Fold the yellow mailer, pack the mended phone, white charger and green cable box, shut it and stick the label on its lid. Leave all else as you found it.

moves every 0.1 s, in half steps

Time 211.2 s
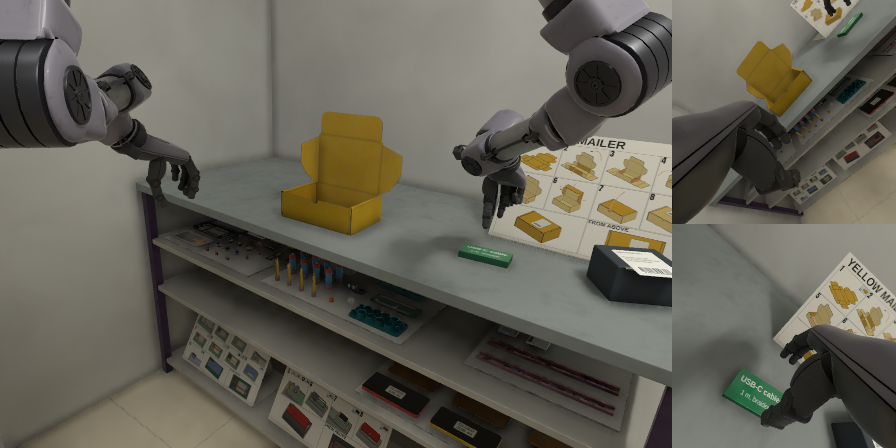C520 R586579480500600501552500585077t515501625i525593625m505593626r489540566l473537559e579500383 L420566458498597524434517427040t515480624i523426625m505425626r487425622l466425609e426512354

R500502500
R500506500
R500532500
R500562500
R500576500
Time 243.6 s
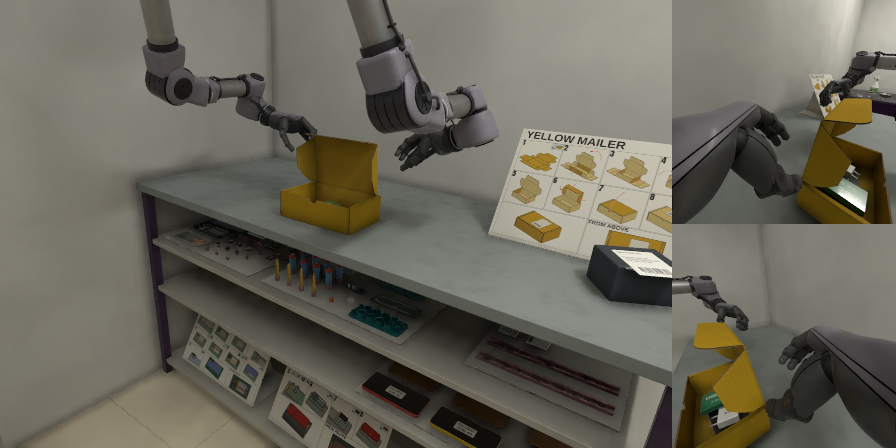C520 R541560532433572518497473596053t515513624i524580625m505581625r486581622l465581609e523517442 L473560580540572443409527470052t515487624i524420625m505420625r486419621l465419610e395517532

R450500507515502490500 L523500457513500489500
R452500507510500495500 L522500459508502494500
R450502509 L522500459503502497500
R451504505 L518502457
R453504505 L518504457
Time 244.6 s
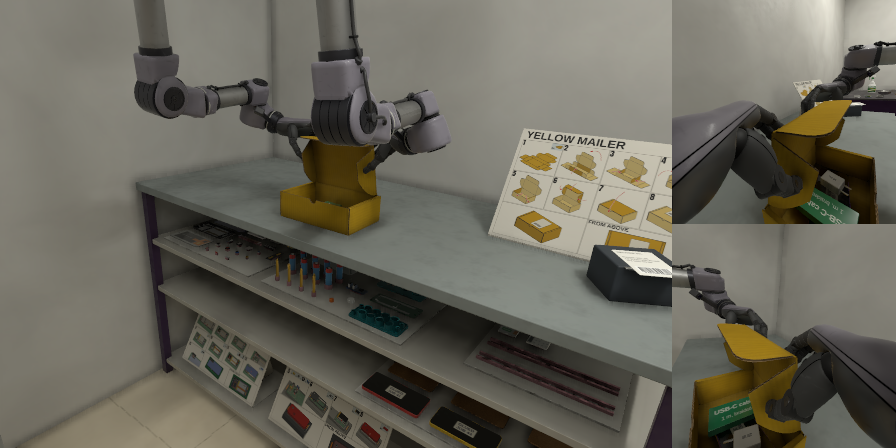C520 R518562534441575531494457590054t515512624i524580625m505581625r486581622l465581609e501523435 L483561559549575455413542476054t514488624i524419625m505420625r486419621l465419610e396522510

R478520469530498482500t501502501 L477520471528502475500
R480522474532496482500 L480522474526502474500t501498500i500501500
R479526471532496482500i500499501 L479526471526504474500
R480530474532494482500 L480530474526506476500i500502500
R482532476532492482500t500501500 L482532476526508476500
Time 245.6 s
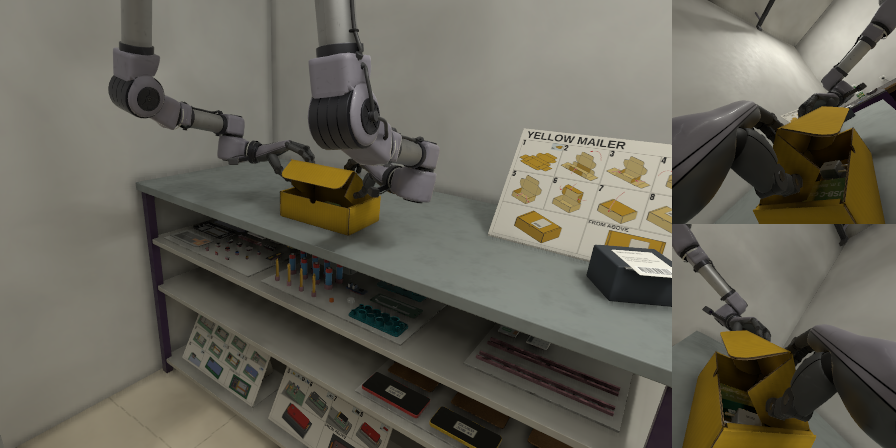C520 R511573524456564563471423557052t515514624i524581626m505581625r486581622l465581609e501522424 L475573549574564480436577508052t515486624i524419625m505420625r486419621l465419610e385522506

hold
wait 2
R500500500i500497500
L502500501
Lt500500499
hold
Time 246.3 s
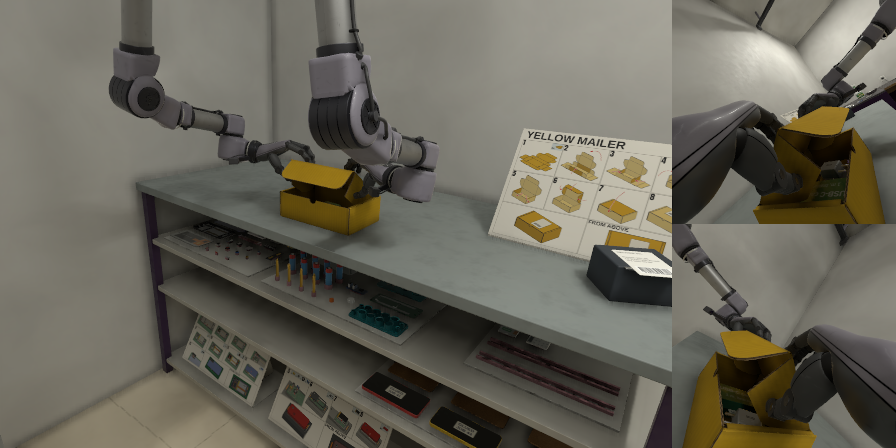C520 R511573524456564563471424558053t515513624i524581625m505581625r486581622l465581609e501522424 L475573549574564479436576508052t515486625i523420626m505420625r486419621l465419610e386522506

R500500500
Rt501501501
hold
R498486485 L499500502
R494462461 L494500507i500501499
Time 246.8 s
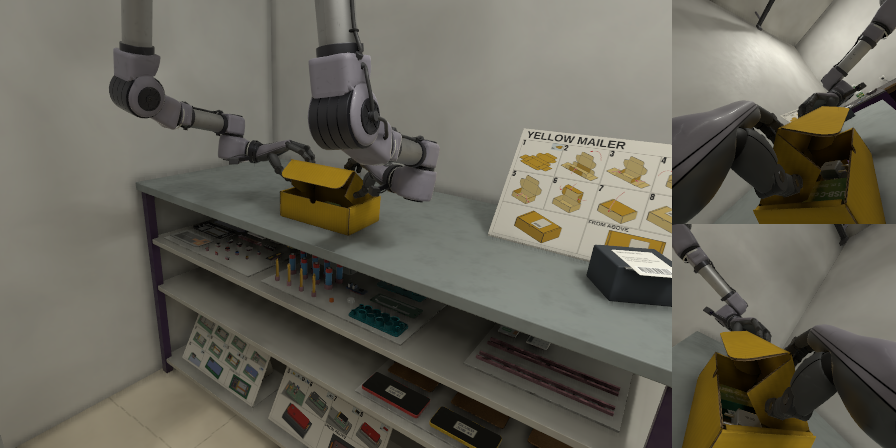C520 R511572523456564563471424557052t515513625i523580625m505581625r486581622l465581609e501522422 L475573549574564479436576508052t515487624i523420626m505420625r486419621l465419610e386522507

R483448441 L491502508t500499500
R468446437 L489502509
R451456455t500501499i500501500 L488502511
R432468483t499500499i500502500 L490502512i500503500
R423482513 L490502512
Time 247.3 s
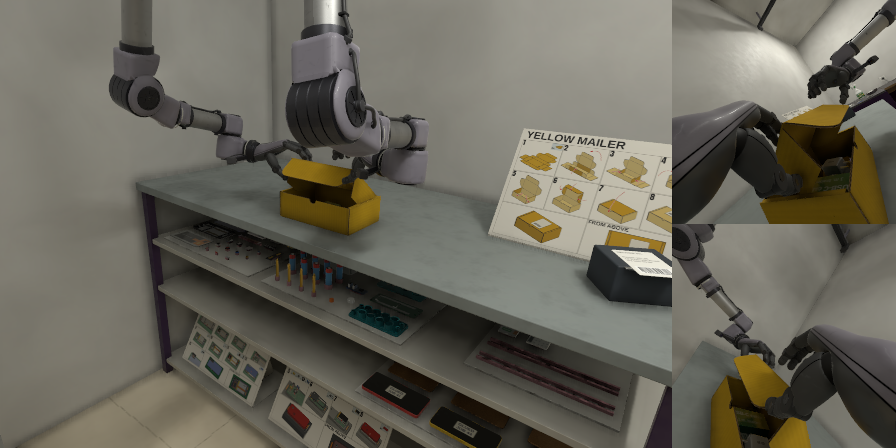C520 R503561511457565563470424558050t516514625i523578625m505581625r486581622l465581609e492518405 L473573552574564479436576508052t515486624i524419625m505420625r486419621l465419610e384521509

R424494539 L488500511
R429502551t500499500 L488500511
R428502554 L490500512
R449510548 L493502509i500503501
R486520534 L496504501
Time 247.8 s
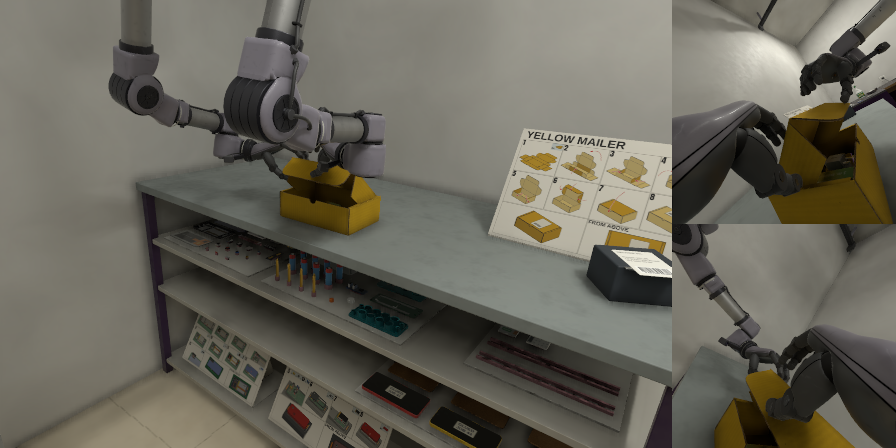C520 R482560523456564563471423557052t515513624i523580625m505581625r486581622l465581609e470519419 L470573555574564479436576508052t515486624i524419625m505420625r486419621l465419610e383520512

R514528525 L499506496
R521532523 L498508493
R520534526 L497506495
R518530526 L497506495
R515530519t498500500 L497510495
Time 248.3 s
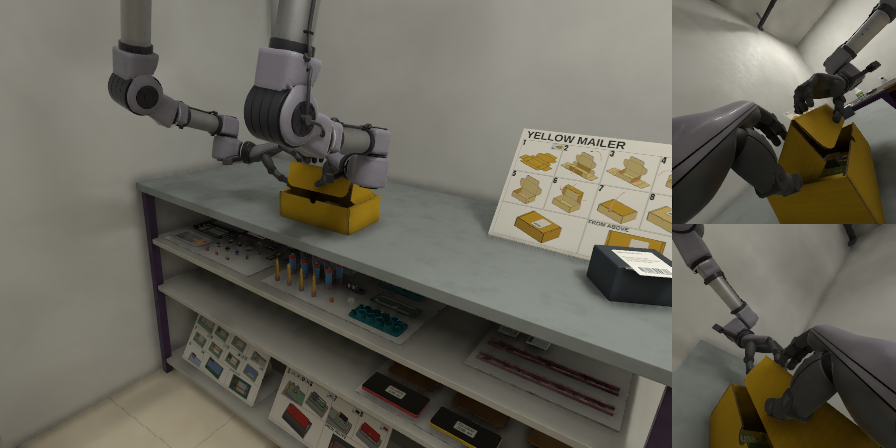C520 R486568529456564563471424558052t516513624i523580625m505581625r486581622l465581609e477522427 L470575554574564479436576508051t515486624i523420626m505420625r486419621l465419610e383520511

R507530506 L496514493
R501530498 L495518490i500502499
R497530497 L493518490
R489522488 L494516492i500501499
R477510471t498500501 L495512495
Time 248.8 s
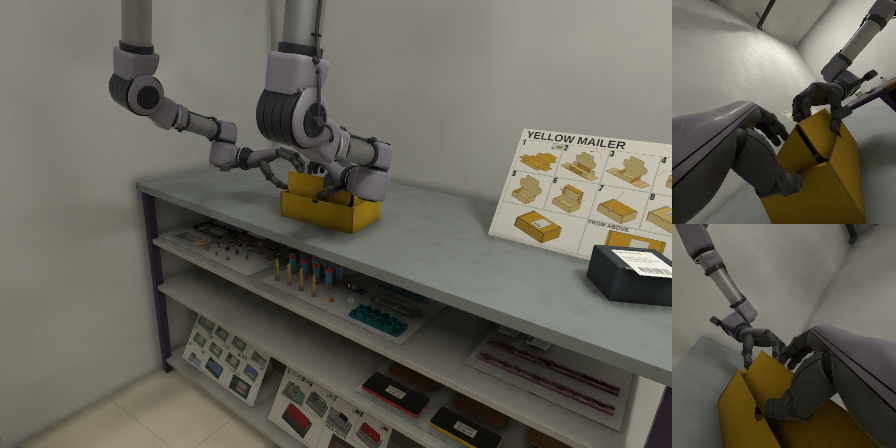C520 R486576529456564563471424557053t515513624i524581625m505581625r486581622l465581609e480522428 L468579552574564479436576508051t515486624i523421625m505420625r486419621l465419610e383521511

R474514466 L495516495i500500501
R485528481 L494524492i500500501
R497538497t501500499 L496528493i500501500
R502542501t501500499 L496532493
R501544498m500499501 L496534493
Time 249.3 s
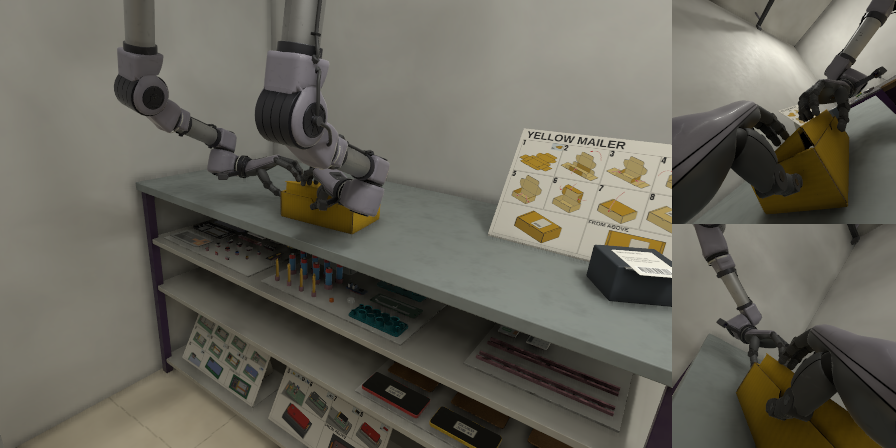C520 R483583525456564563471423557052t514513624i524580625m505581625r486581622l465581609e481522428 L467585550574564479436577508052t515486624i524419625m505420625r486419621l465419610e386521513

R501542498 L497534495
R500532500 L497526497
L499512498
R501504498
Lm500502500
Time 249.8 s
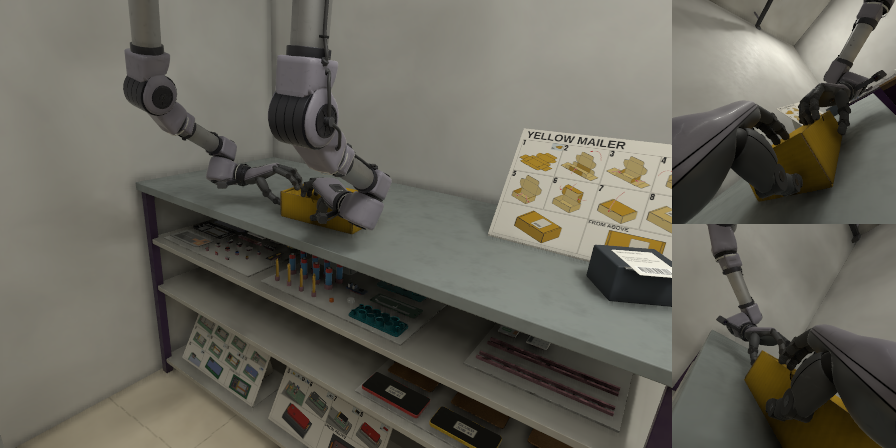C520 R483590525456564563471424557052t515513624i524580625m505580626r486581622l465581609e485523431 L467590549574564479436577508053t515486624i523420625m505418625r486419621l465419610e389521516

Lm500503500
R502480486t500504500i500497500r500496500l501496500 L489486503t500504500i500497500m500499500r500497501l499497500
R505440462t500507500i499493500r501493500l501495500 L470456510t500508500i501492500m500495500r499492501l499493500
R511412447t500510500i499490500l501495500 L451436505t500511500i501489500m500490500r499490500l498491499
R524402451t501509499i500496500m500495499r500495500l501496500 L441434489t500512500i501488500m500488500r499489500l498491498
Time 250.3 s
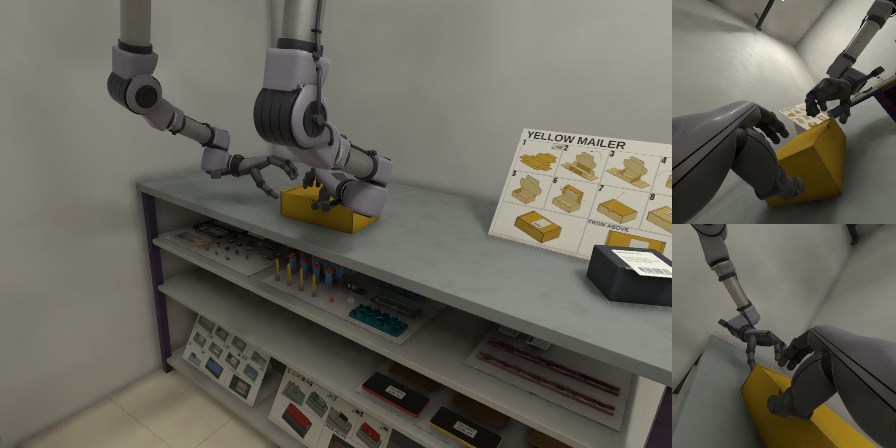C520 R484581519456565563470424558046t515517624i523576625m505580626r487576622l466577609e480521420 L462584551574564479436576508061t515491624i524415625m505415625r486414622l464413610e379520512

R540406453501502502500t500499500m500498499r500499500l500499500 L440438479502498501500t500512500i501489500m500488500r499490500l498492497
R551414444503504503500t500499500i500499500m500495499r500496500l501496500 L437438474501498502500t500511500i501490500m500489500r499490500l498492496
R557442431504506507500t500501501i500497500m500495500 L448450473505494512500t500511499i501493500m500489500r499491500l498492496
R564474421507508510500m500496500 L469464477511486528500t500508499i501494500m500491500r499492499l499494497
R574496409509512513500m500496500 L487476480516480540500i501495499m500495500l499494497
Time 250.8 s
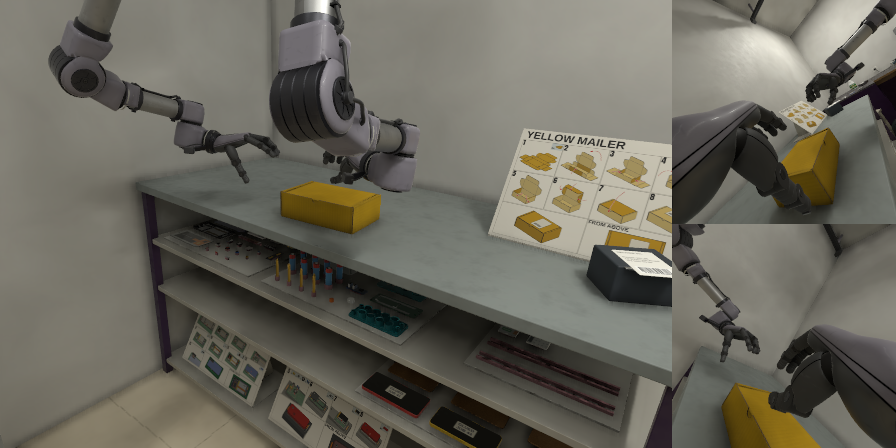C520 R499561502456561566476422557034t515523624i523570625m505573625r487570622l467572609e493514395 L446569544566574486426567508096t515510624i526398625m505396625r484397622l461402605e354509502

R575504405510514515500t501509498i500495499 L498484485517478542500r500497500
R577506405510514515500t502522494i499489498m500494499 L503488490520476541500
R576508409509512513500t500499500i500501500m500498500 L506490493520476541500
R574508407509512513500 L505492495521476543500
R577506405509514513500m500501501 L504494495520476545500
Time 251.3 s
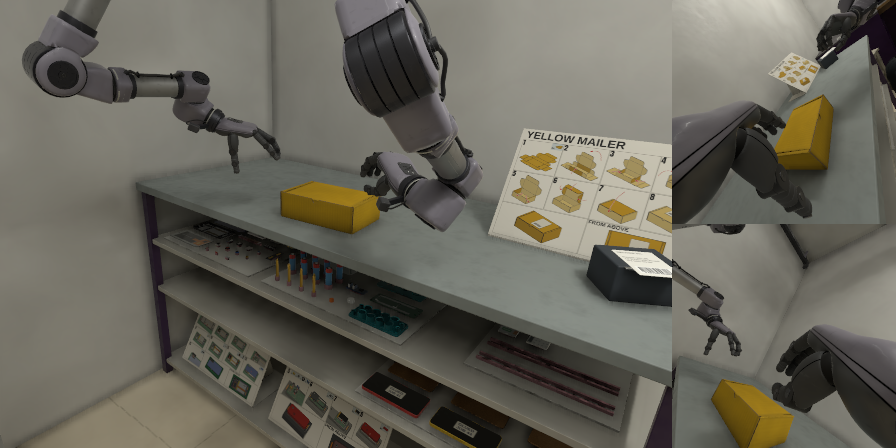C520 R518561477457550575493415553024t516530623i522567625m505569625r487570622l467571609e515502382 L445566543533594510406533498096t515512623i526395624m505394625r484394622l460398603e362510475

R560504428507512510500 L502496494515480535500
R531504465 L499498498507490521500
Rt500499500
hold
hold
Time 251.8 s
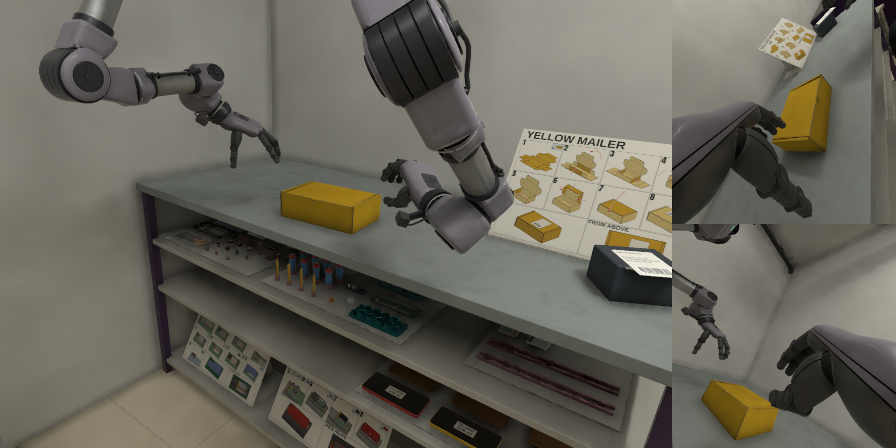C520 R526562468459546579499413550031t515524624i523570625m505570625r487570622l467571609e519499381 L444566542515597518402517491096t515512623i526395624m505394625r484394622l460398603e377512463

hold
R500500500
hold
hold
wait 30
B500499500
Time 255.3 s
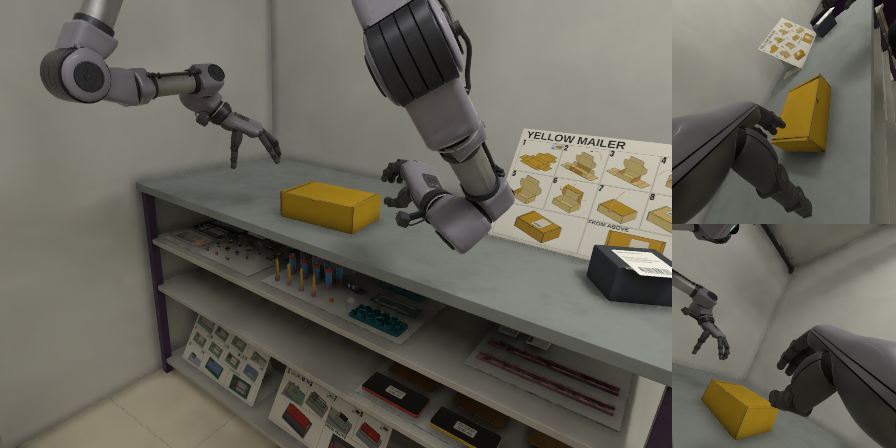C520 R527562468459546579499413550031t515524624i523570625m505570625r487570622l467571609e519499381 L444566542515597518402517491096t515512623i526395624m505394625r484394622l460398603e377512463

B501494499
B503487498
B505478496
B507469495
B509461493
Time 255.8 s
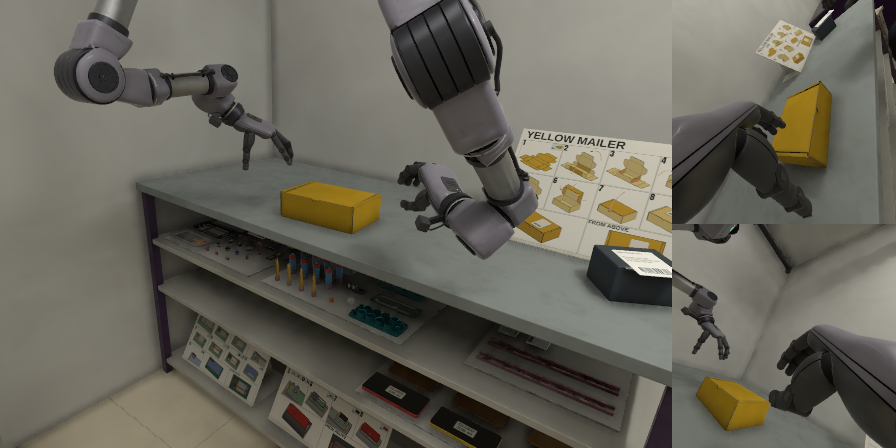C520 R535562464460546579500413550031t515524624i523570625m505570625r487570622l467571609e526499377 L453566539516597518402517492096t515512623i526395624m505394625r484394622l460398603e385512460

B510454492
B511449491
B512443490
B513439489
B514436489
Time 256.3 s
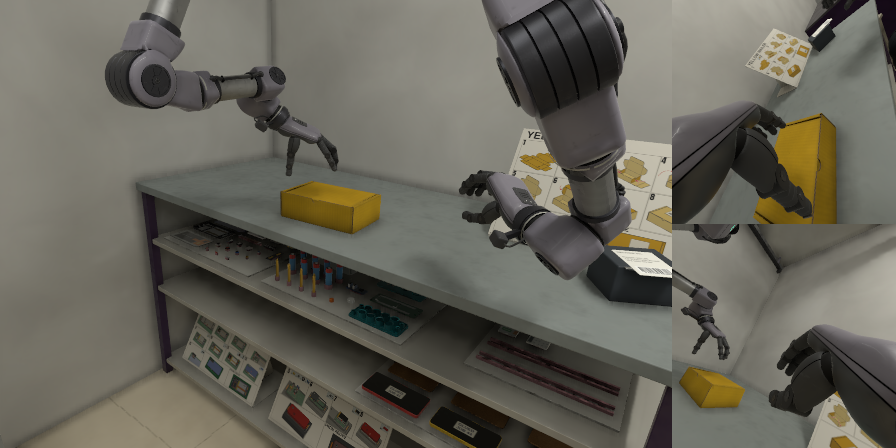C520 R565562447463546581502413550031t515524624i523570625m505570625r487570622l467571609e550499362 L487566525516597517402517496096t515512623i526395624m505394625r484394622l460398603e413512451

B515433488
B515431488
B515430488
B515431488
B515433488
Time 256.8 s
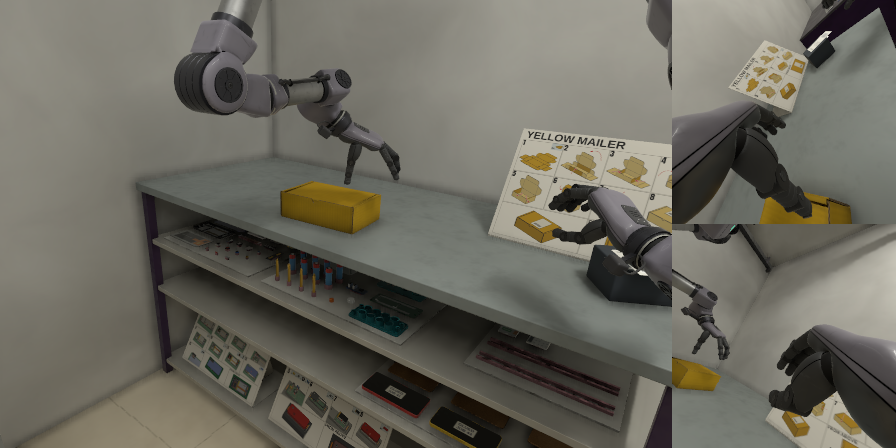C520 R599562426466546582504413550031t515524624i523570625m505570625r487570622l467571609e581499343 L524566508517597517401517501096t515512623i526395624m505394625r484394622l460398603e447512437

L500500500 B514435489
B513440489
B512445490
B511451491
B510457493
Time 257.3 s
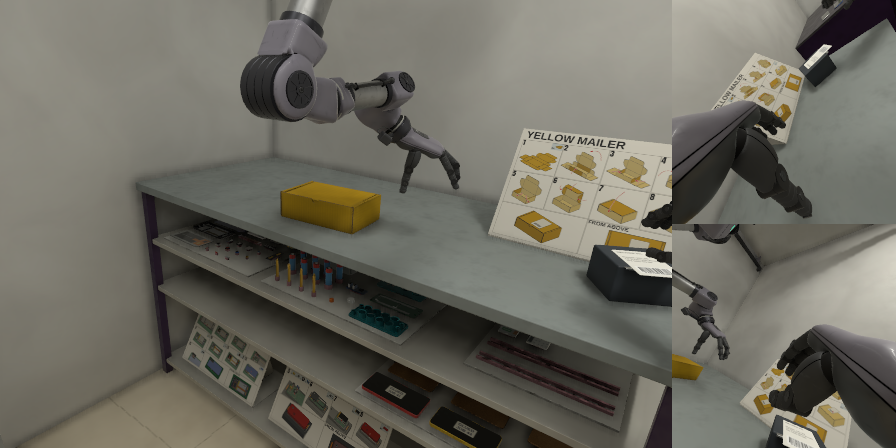C520 R627562408470546584506413550031t515524624i523570625m505570625r487570622l467571609e606499325 L555566492518597516402517504096t515512623i526395624m505394625r484394622l460398603e476512424

B508465494
B506473495
B504481497
B502490498
hold
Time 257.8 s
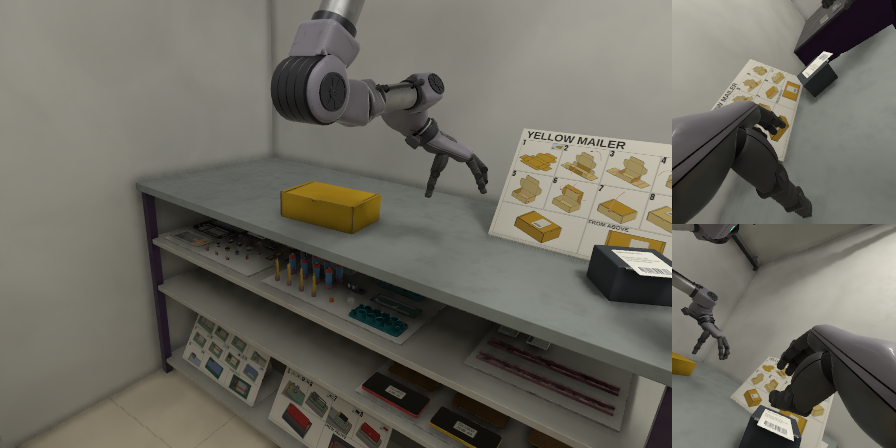C520 R636562401471546584507413550031t515524624i523570625m505570625r487570622l467571609e616499317 L566566486518597516402517506096t515512623i526395624m505394625r484394622l460398603e488512418

hold
hold
hold
hold
hold
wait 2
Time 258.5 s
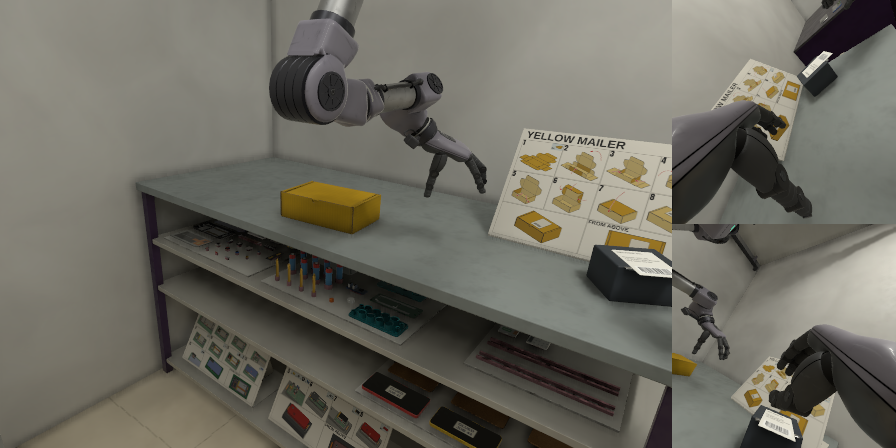C520 R636562401471546584507413550031t515524624i523570625m505570625r487570622l467571609e616499317 L566566487518597516402517506096t515512623i526395624m505394625r484394622l460398603e488512418

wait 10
R499506502
R503540511
R508574523
R527582535500498500500
R546570534
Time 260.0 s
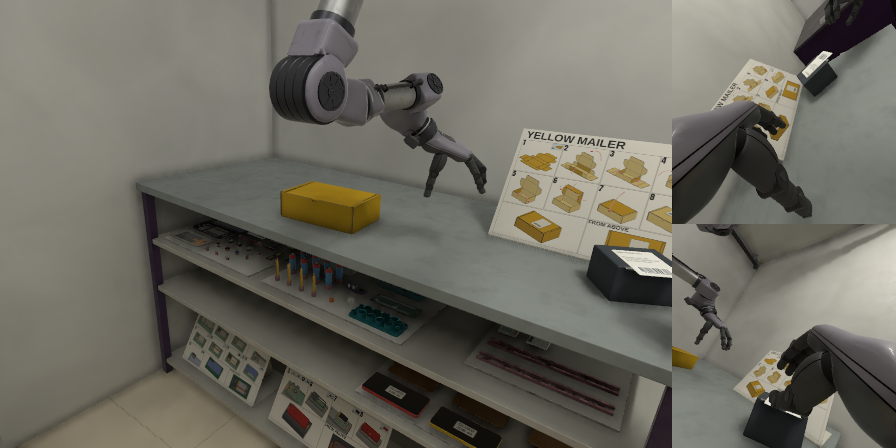C520 R638574405470545584507413549031t515524624i523570625m505570625r487570622l467571609e616509330 L565566487518597516402517506096t515512623i526395624m505394625r484394622l460398603e488512418

R538540521
R513514506
hold
hold
hold
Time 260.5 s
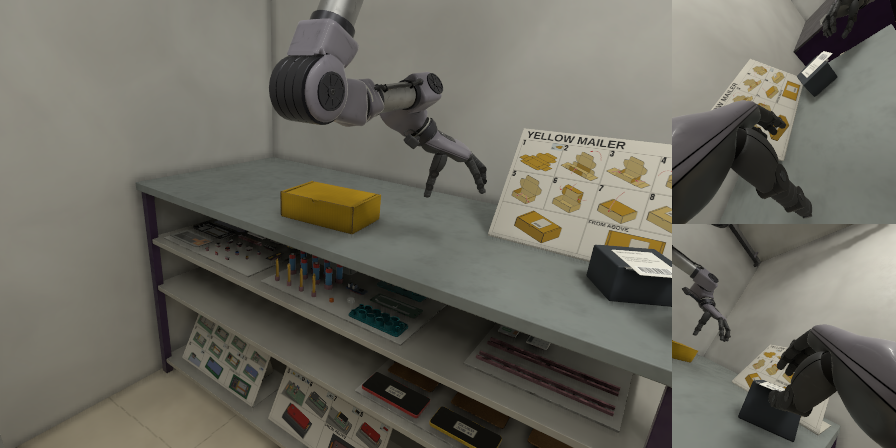C520 R643579408470546584506413550031t515524624i523570625m505570625r487570622l467571609e621512339 L566566487518597516402517506096t515512623i526395624m505394625r484394622l460398603e488512418

hold
hold
hold
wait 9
R503510526
R507518550
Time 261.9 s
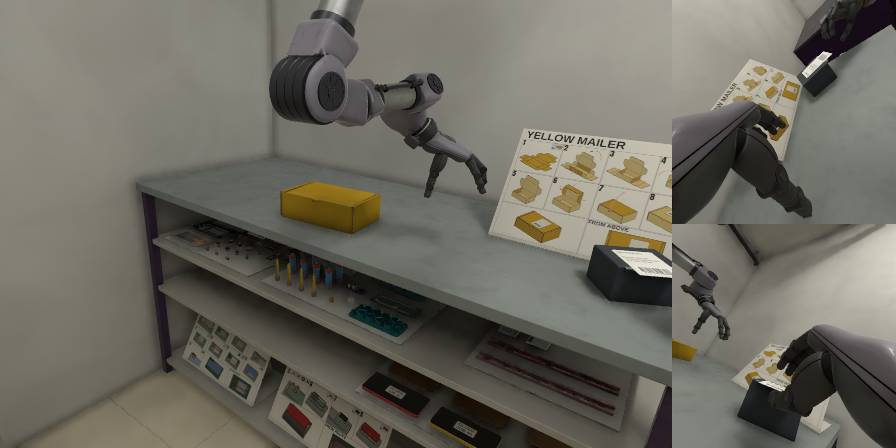C520 R643580410470546584506413550031t515524624i523570625m505570625r487570622l467571609e621513341 L566566486518597516402517506096t515512623i526395624m505394625r484394622l460398603e488512418

R509518565
R510516561
R508510544
R504502528
R501500517
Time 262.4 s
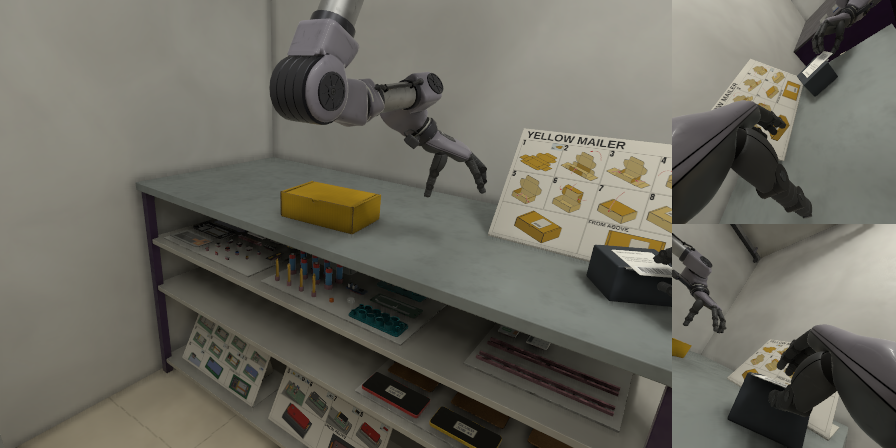C520 R645583423470546584506413550031t515524624i523570625m505570625r487570622l467571609e623516352 L566566487518597516402517506096t515512623i526395624m505394625r484394622l460398603e488512418

R502500515
R503500511
hold
hold
hold
hold
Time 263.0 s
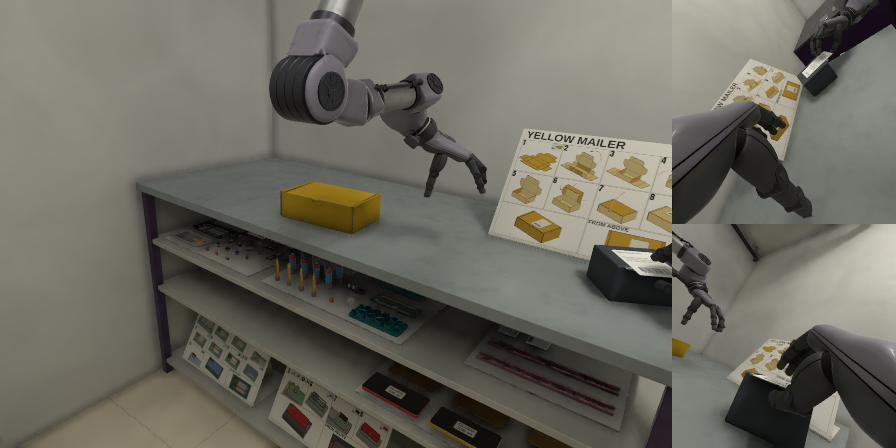C520 R645583426470546584506413550031t515524624i523570625m505570625r487570622l467571609e623517353 L566566487518597516402517506096t515512623i526395624m505394625r484394622l460398603e488512418

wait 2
Rt500503500i500498500m500497500r500497500l501497500
Rt500505500i500496500m500495500r500495500l501495500
Rm500495500r500495500
Rt500504500i500496500m500495500r500495500l501495500
Rt500504500i500496500m500495500r500495500l501495500
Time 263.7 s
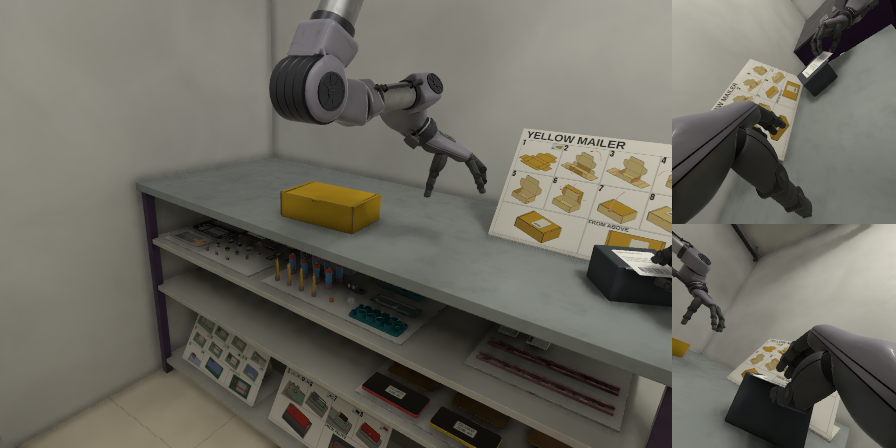C520 R645583426470546584506413550021t515529624i522566625m505564625r488565622l468566609e623517353 L566566487518597516402517506096t515512623i526395624m505394625r484394622l460398603e488512418

Ri500496500m500495500r500495500l501495500
Rt500504500i500496500m500495500r500495500l501495500
Rt500504500i500496500m500495500r500495500l501495500
Rt500504500i500496500m500495500r500494500l501495500
Rt500504500i500496500m500495500r501494500l501495500
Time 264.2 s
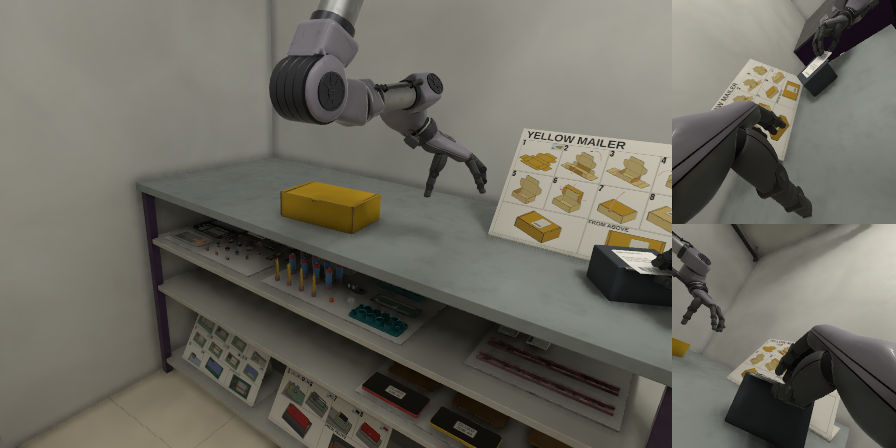C520 R645583426470546584506413550008t515535624i522559625m505556626r488556622l470557609e623517353 L566566487518597516402517506096t515512623i526395624m505394625r484394622l460398603e488512418

Rt500504500i500496500m500495500r501494500l501495500
Rt500504500i500496500m500495500r500498500l501495500
Rt500499500i500495500m500499500r500499499
Ri500495500r500500499
Rt500503499i500498500m500498499r500498499
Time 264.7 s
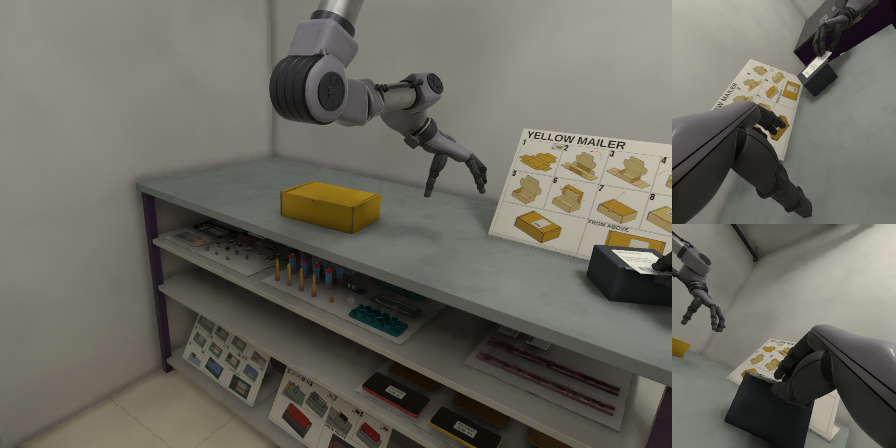C520 R645583426470546584506413550004t515534625i521553625m505553626r489554622l471552609e623517353 L566566487518597516402517506096t515512623i526395624m505394625r484394622l460398603e488512418

Rt500509498i500499499m500496499r500499499l501497500
Rt501513496i500498498m500495498
Rt501514496i500497498m500494497r500498499
Rt501511497
Rt501510497m500493497
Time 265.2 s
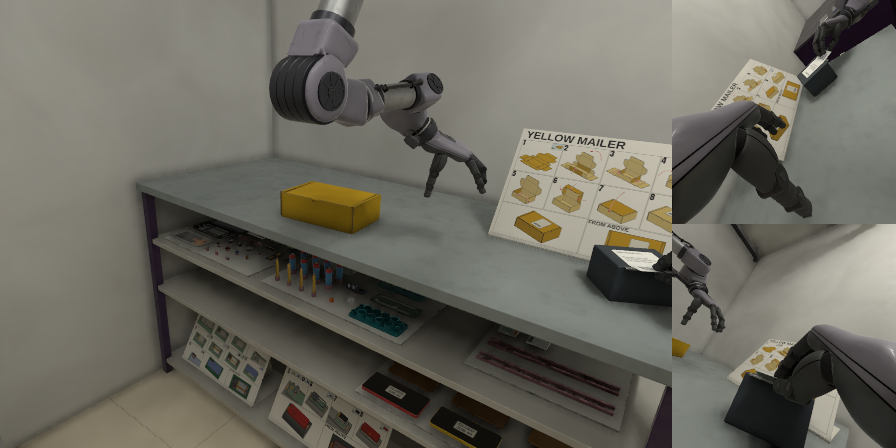C520 R645583425470546584506413549000t515539624i521552624m505554626r489555622l472549609e623517353 L566566487518597516402517506096t515512623i526395624m505394625r484394622l460398603e488512418

Rr500497499
hold
hold
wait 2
R501480504
R502456507
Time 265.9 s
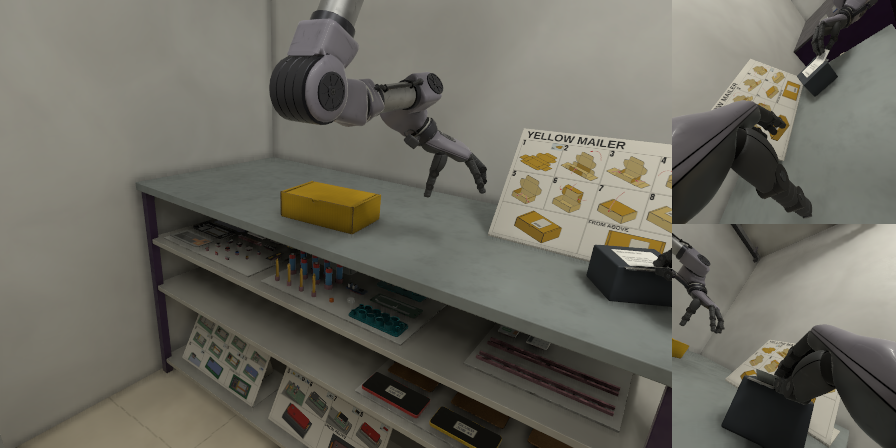C520 R645580426470546584506413550000t515540624i521552624m505552626r489553621l472549609e622517351 L566566487518597516402517506096t515512623i526395624m505394625r484394622l460398603e488512418

R501444504
R501444498i500496498m500494497
R498446491
R498446487
R497448480
